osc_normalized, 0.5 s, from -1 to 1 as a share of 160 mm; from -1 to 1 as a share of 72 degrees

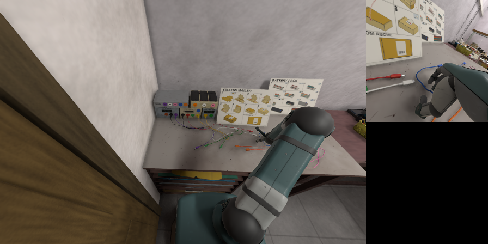R 552 -369 12, 30 15 -94, 44 -90 0, 21, tips 17 22 106, 17 72 108, 6 44 74. Base. Camera 19 176 757, 68 3 -74, 4 -100 0

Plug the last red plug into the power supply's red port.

[0.001, -0.001, 0.227, 0.000, 0.000, 0.000, 0.55, 0.000, 0.000, 0.000, 0.000, 0.000, 0.000, 0.000, 0.000, 0.000, 0.000, 0.000, 0.000]
